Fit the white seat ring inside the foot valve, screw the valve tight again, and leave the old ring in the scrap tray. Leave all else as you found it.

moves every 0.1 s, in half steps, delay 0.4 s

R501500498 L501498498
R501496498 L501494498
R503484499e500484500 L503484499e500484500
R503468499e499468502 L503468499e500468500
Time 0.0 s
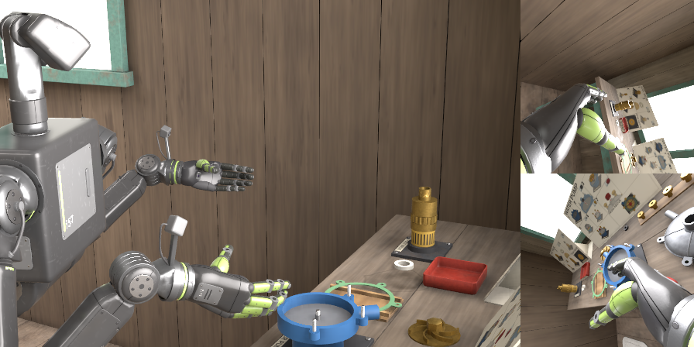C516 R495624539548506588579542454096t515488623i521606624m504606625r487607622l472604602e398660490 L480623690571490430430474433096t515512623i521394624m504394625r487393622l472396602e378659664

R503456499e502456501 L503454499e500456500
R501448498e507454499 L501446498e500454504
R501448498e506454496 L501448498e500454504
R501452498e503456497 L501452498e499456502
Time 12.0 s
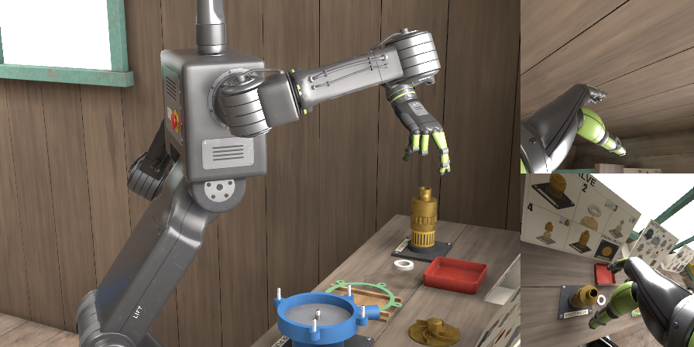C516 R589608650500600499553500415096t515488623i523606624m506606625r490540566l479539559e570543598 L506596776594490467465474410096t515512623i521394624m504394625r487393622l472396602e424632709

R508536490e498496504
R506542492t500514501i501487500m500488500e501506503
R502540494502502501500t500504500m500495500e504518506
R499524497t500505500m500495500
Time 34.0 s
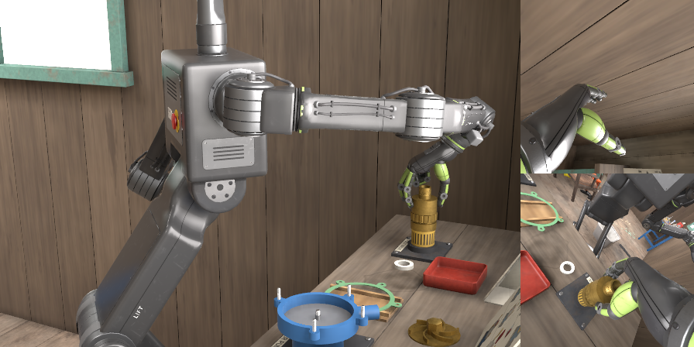C516 R589631649499600500400499504049t516515624i524578626m506579625r490543556l478542551e572570592 L507596776594490467465474410096t515512623i521394624m504394625r487393622l472396602e424632709

R500496500499502497500t500504500i500498500m500498500
R500496500499504497500t500499500i500502500m500502500
R500496500500512500500t500497500i500504500m500504500
R500498500500550500500t500494500i499506500m500506500r500500501l500500501e502496460
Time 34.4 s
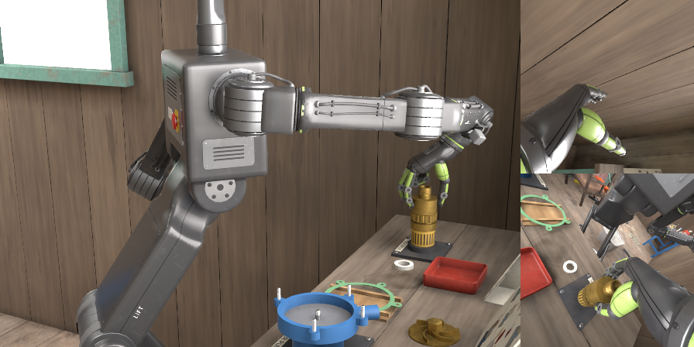C516 R589631649499600500400499500049t515515624i524578626m506579625r490543556l478542551e572570594 L507596776594490467465474410096t515512623i521394624m504394625r487393622l472396602e424632709

R499498497500590500500t499494500i499506500r500500503l501498503
R500496494502610501500t499497500i500503500m500502500r500499503l501498505
R499498493504612502500r500498507l500499503e482494386
R498498495502614501500i500499500l500500502
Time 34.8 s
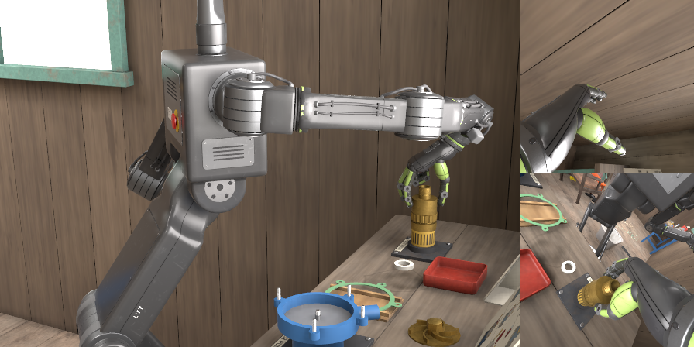C516 R589631650500600500400500508055t516512625i524582626m506582626r490543556l478542551e572570593 L506596776594490467465474410096t515512623i521394624m504394625r487393622l472396602e424632709

R499496497502610501500r500500504l500500502
R498498499504596502500r500500502e480464433
R498498499504580502500r500500502l500500502
R498498499502570501500e490448478
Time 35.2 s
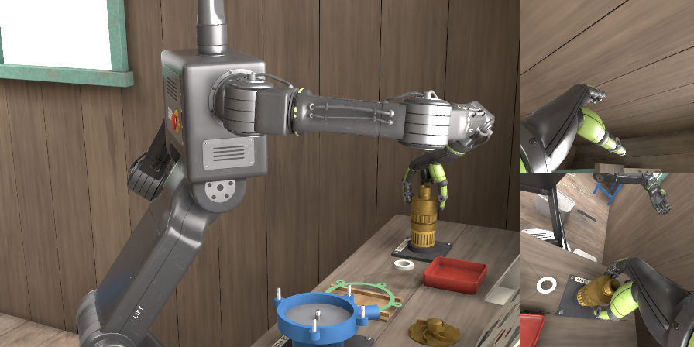C516 R590631649500600499436501577063t515508625i524586626m506585626r490541562l478540555e571569573 L506595776594490467465474410096t515512623i521394624m504394625r487393622l472396602e424632709

R496498498502564501500l500500502
R496498498502558501500
R494500498501556503500l501500501e496490494
R496498500501556503500e499526493
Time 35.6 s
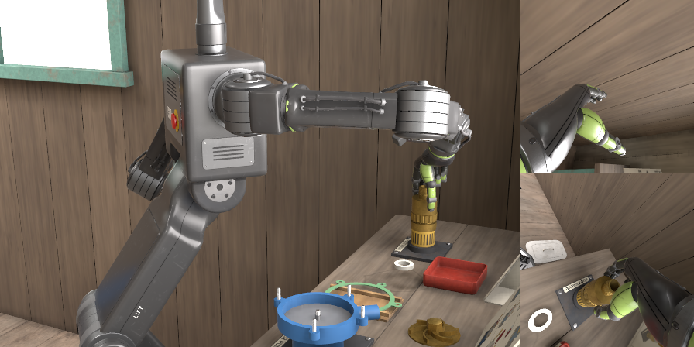C516 R590631649500600499498501600062t515508625i523585626m506585626r490541565l478540557e566562559 L506595776594490467465474410096t515512623i521394624m504394625r487393622l472396602e424631709

R500500500499564502500l501499501
R503498499500572500500
R502498501502578501500
R502500501502590501500
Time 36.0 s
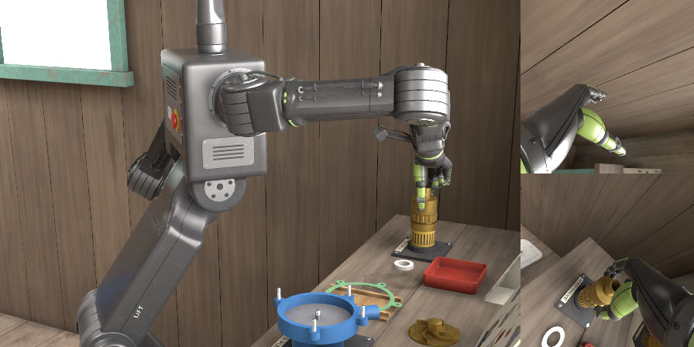C516 R589631649500600499540501592062t515508625i523585626m506585626r490541566l478540559e565554558 L506596776594490467465474410096t515512623i521394624m504394625r487393622l472396602e424631709

R500500500500604500500
R500500500500610500500e527520591
R502500501500612500500
R503500499499614502500e517518600
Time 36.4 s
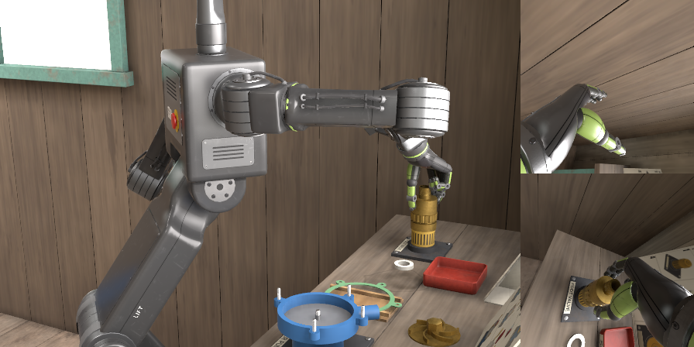C516 R590631649500600500582500558062t515508625i523585626m506585626r490540566l479539560e566561559 L506595776594490467465474410096t515512623i521394624m504394625r487393622l472396602e424631709

R499502497498612504500e510498600
R499500497498612504500e505470602
R499498497499608502500e498452594 Le500500500
R500496500500572500500e495464563
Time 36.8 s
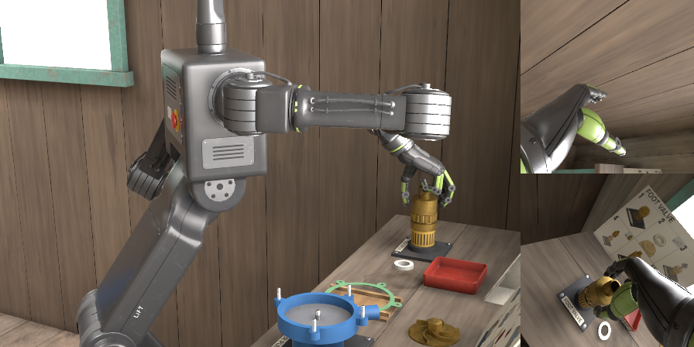C516 R590631649501600501598499481062t515508625i523585626m506585626r490540566l479539560e571566576 L506596776594490467465474410096t515512623i521394624m504394625r487393622l472396602e424631709

hold
R500498496500504500500
hold
Rt500504500i500497500m500495500
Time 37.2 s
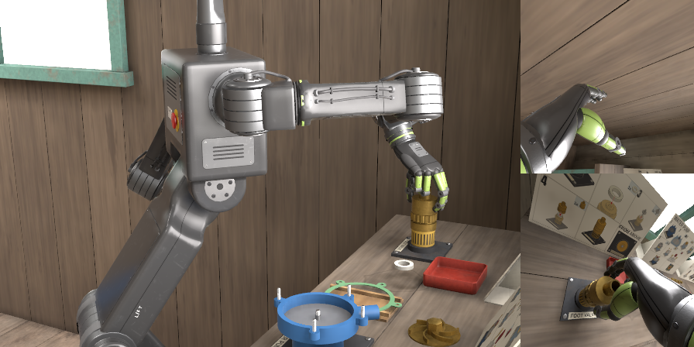C516 R590631649500600500556500417062t515508625i523585626m506585626r490540566l479539560e573561596 L506596776594490467465474410096t515512623i521394624m504394625r487393622l472396602e424631709

Rt500510500i500490500e499494502
Rt500510500m500494500e498486504
R498498499500498500500t500504500i500495500m500494500
R499498497500496500500t500504499i500497499m500497499e498484504
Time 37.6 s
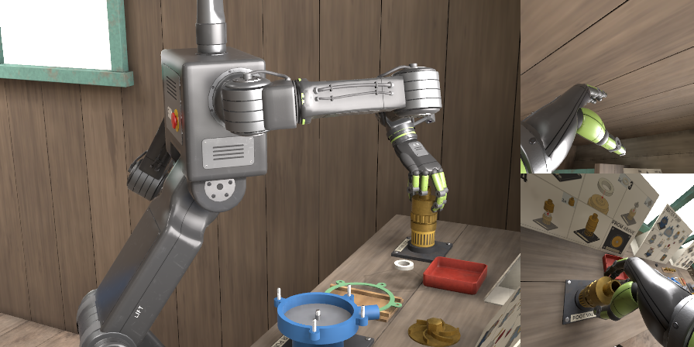C516 R590631649501600500552499414062t515508625i523585626m506585626r490540566l479539560e572560599 L506595776594490467465474410096t515512623i521394624m504394625r487393622l472396602e424631709

R499498497500490500500t501518497i499490498m500491497r500500498l500500498e498484504
R498498499500480500500t502532493i499484497m500486495r500500497e500488496
R498498499500448500500t503536491i499482497m500484495l501500497
R499496497500412500500t502536490i498480496m500482495r500500497l501501497
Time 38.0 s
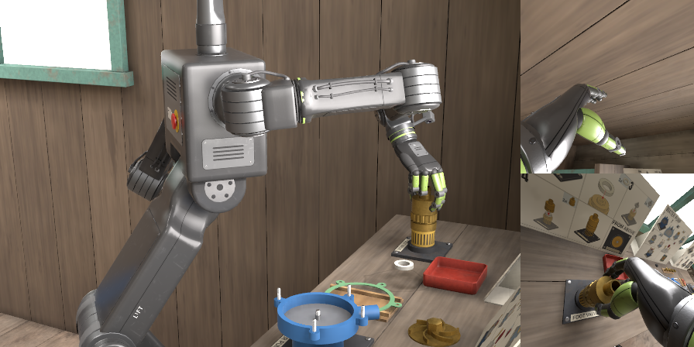C516 R590631649500600499552499415052t515513625i524579626m506580626r490540566l479539560e572558600 L506596776594490467465474410096t515512623i521394624m504394625r487393622l472396602e424632709

R497496497500394500500t502534491i498481496r500500497
R497496497501390498500t502531492i498483497m500484496l500500498
R497496497501390498500t501528494i498485498m499486497r500500497l500500498e489480407
R497496497501390498500t501524495i498487498m499487497l500500498
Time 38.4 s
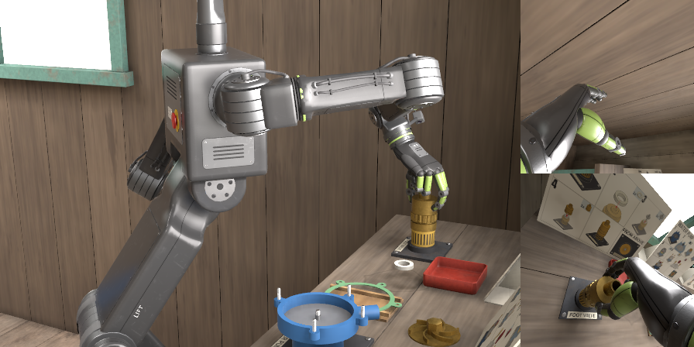C516 R590631650500600499574499433048t515515624i524578625m506579625r490540563l479539557e572555597 L506596776594490467465474410096t515512623i521394624m504394625r487393622l472396602e424631709

R497496497500390500500t500520496i498488498m500489497r500501497l500501498e478486406
R497494497501392498500t500518497i499489499m500489498l500501498
R497494497501404498500t500517498m500490498r500501498l500501498e478476448
R499496497502420501500t500517497i499488498
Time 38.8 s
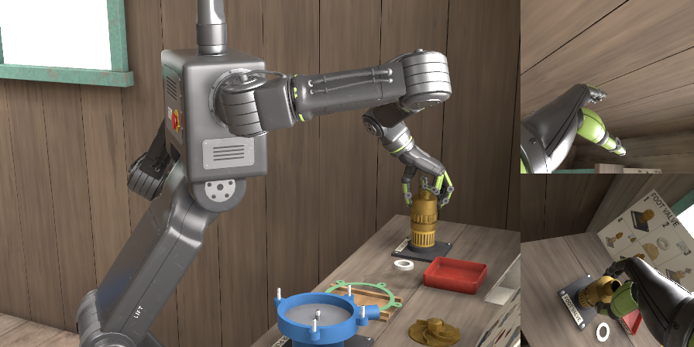C516 R590631649500600499600500507049t516515624i524578626m506579625r490540560l479539554e571551580 L506596776594490467465474410096t515512623i521394624m504394625r487393622l472396602e424632709

R498496499502430501500t500519497i498487498m500488497r499501499l500501499
R498494499503442499500e493448523
R501494498503458499500t501521496i498486498m501487497r499501499e495460522
R503494499501466498500t502522496i499486498r500501499e500500500
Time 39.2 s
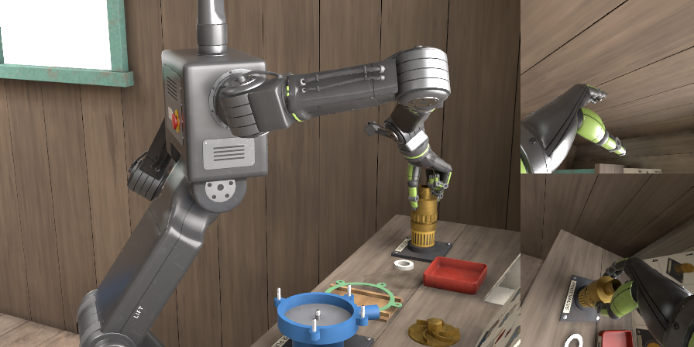C516 R590631649500600499568501573049t515515625i524579626m506580626r490541557l478541552e567547564 L507596776594490467465474410096t515512623i521394624m504394625r487393622l472396602e424632709

R504494500501466498500
R503494499501464498500i499487498m500488497
R501494498501464498500e503570467
R503494499499454497500t500522496i498488498m500489497e504584474
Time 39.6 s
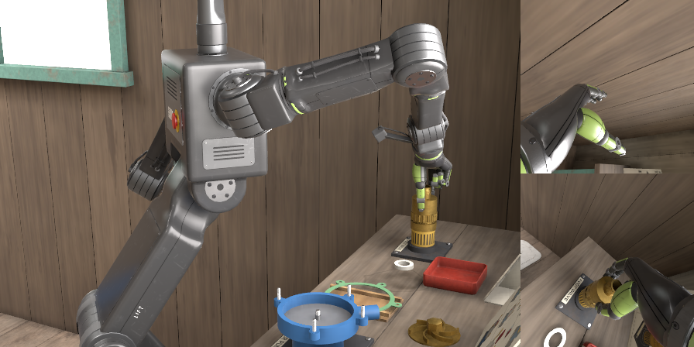C516 R589632649500600499535501594049t515515624i524578626m506579626r490542556l478542551e565538567 L507596776594490467465474410096t515512623i521394624m504394625r487393622l472396602e424631709

R503494499499436497500e506596490
R503494497501422498500e510592513 Le500502500
R502494496501408498500
R501496498499396497500
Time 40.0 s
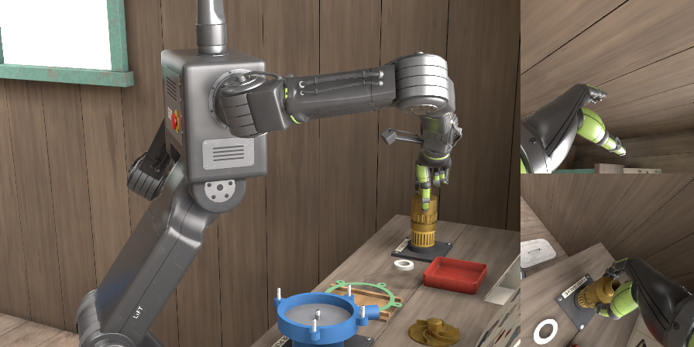C516 R589632649500600499509501600049t516514625i524578626m507578626r490543556l478542551e566550561 L506595776594490467465474410096t515512623i521394624m504394625r487393622l472396602e424632709

R503496499498390499500
R501496498498390499500e522506609
R501496498499388497500e516490613
R501496498497390497500
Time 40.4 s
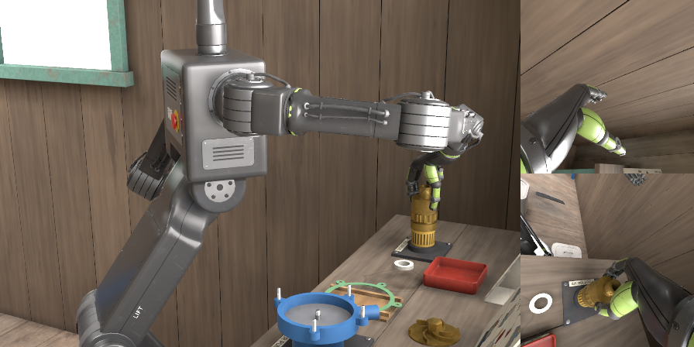C516 R589631649500600499450501587049t516514625i524578626m507579626r490543556l478542551e568568564 L506595776594490467465474410096t515512623i521394624m504394625r487393622l472396602e424632709

R500496500496424498500
R500496500498468499500t498522496e499488534
hold
hold
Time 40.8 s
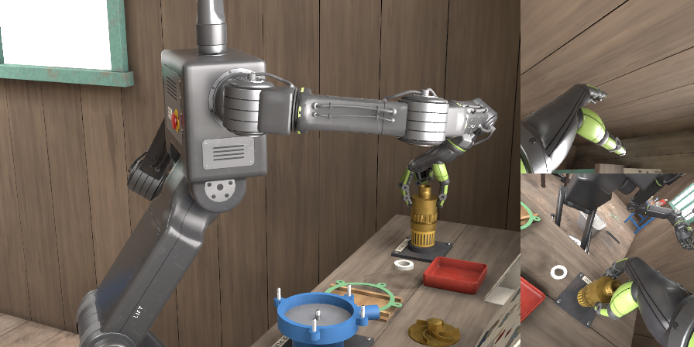C516 R589631649500600501403500524049t516514625i524578626m507579626r490543556l478542551e572570584 L507596776594490467465474410096t515512623i521394624m504394625r487393622l472396602e424632709

R499498497500500500500
hold
hold
hold
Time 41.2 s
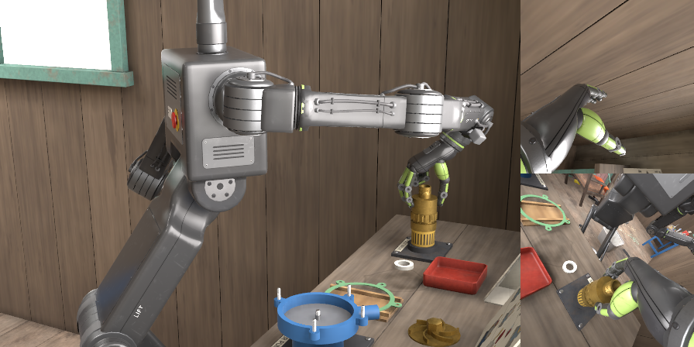C516 R589631649499600501400499500049t516514625i524578626m507579626r490543556l478542551e572569594 L507595776594490467465474410096t515512623i521394624m504394625r487393622l472396602e424631709

R499498497500500500500
hold
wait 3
R498496499499500497500t499512498i499493499m500494498
R498496499497502497500t500501500i500499500m500499500
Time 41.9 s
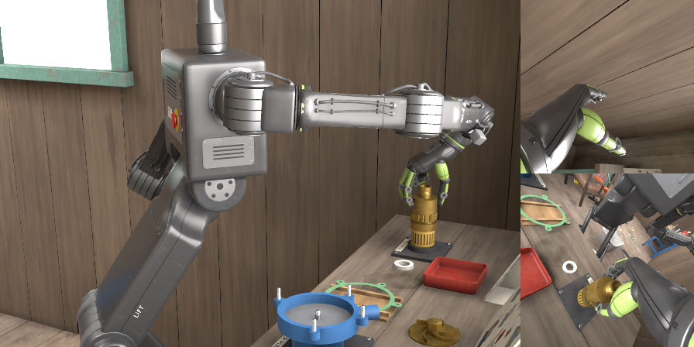C516 R589631649499600501400499500049t515514624i524578626m507579626r490543556l478542551e572569594 L506596776594490467465474410096t515512623i521394624m504394625r487393622l472396602e424631709

R500496500499504497500t500498500i500502500m500502500
R501496498500512500500t500496500i500504500m500504500
R501498498500550500500t500494500i500507500m500506500r500499502l500499501
R499498497502588501500t500495500r500499504l501498503e496502412
R500498496502608501500t500498500i500503500l501498505
R500496496502614501500m499500500r500499506e484490392
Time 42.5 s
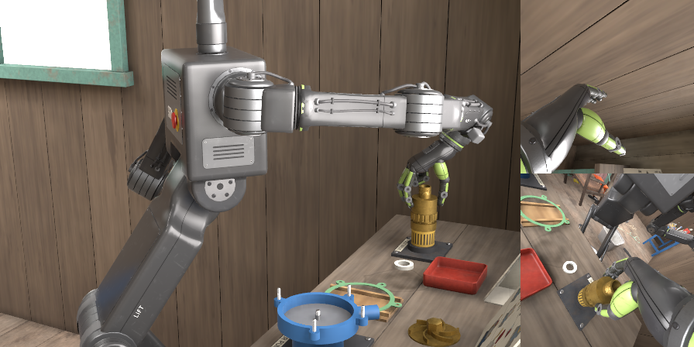C516 R589631649500600500400500502052t515513625i524579626m507580626r490543556l478542551e573568594 L506596776594490467465474410096t515512623i521394624m504394625r487393622l472396602e424631709

R497496497504614502500t500501500i500499500
R496496498504610502500r500499505l500500502
R498496499504594502500r500500502e479462435
R498496499504578502500r500500502l500500502
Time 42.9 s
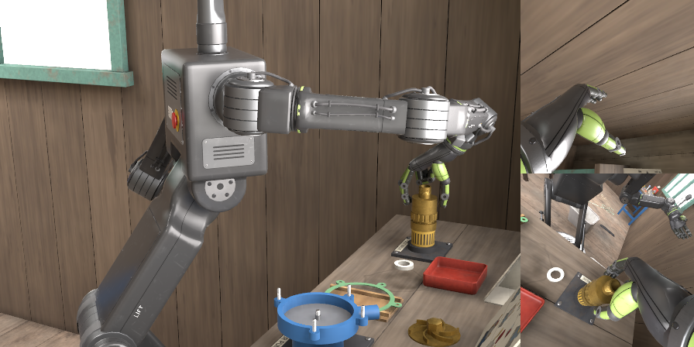C516 R590631649501600499415501553063t515508625i524586626m507586626r490541559l479540554e572569579 L507596776594490467465474410096t515512623i521394624m504394625r487393622l472396602e424631709

R498498499502570501500e489442480
R496500498502564501500l500500502
R496496500502556501500
R495496502501550503500e499454513
